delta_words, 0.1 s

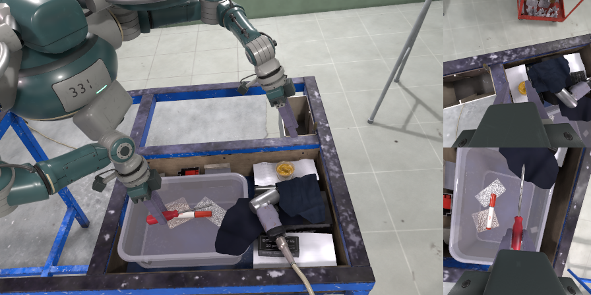R -223 697 485, 19 98 -7, 8 -8 -99, 21. L 118 645 697, 34 92 -22, -18 -17 -97, 34. Camera 850, -8 70 71, 99 11 0

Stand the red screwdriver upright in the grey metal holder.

R right 31 up 18 away 23 tipaway 4 ccw 5 tipright 7 close 10 L left 24 up 9 near 32 tipnear 3 tipleft 9
